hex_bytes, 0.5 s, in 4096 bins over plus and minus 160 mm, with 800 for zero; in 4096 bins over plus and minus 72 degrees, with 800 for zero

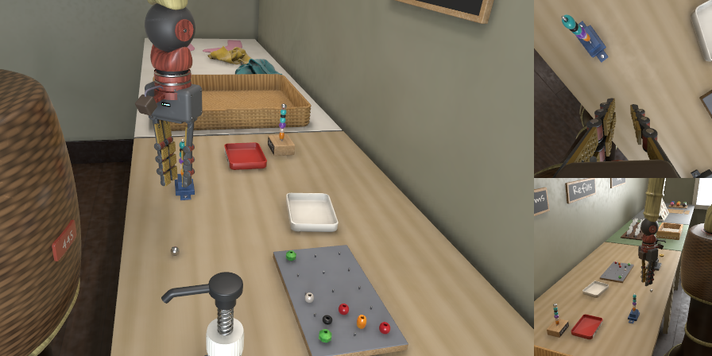R -153 409 775, 0 100 0, 93 0 -36, 27. Camera 531, 2 47 88, 100 -5 0

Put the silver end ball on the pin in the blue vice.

49E97EA5080D806617CC6
